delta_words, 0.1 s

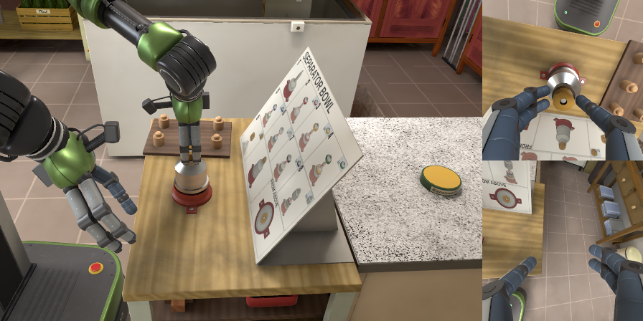R -149 444 420, 58 79 -20, 11 -32 -94, 79, tips 0 -49 145, 12 48 147, -12 47 147. L -85 527 705, 1 100 0, -15 0 99, 38, tips 0 28 146, 12 -27 147, -12 -27 147. Base. Camera 651, 3 61 79, 100 -4 0

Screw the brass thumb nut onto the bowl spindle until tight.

R right 0 open 1t500499500i500501500m500500500 L up 1 ccw 34 close 1t500500500i500501500m500500500 B500500500
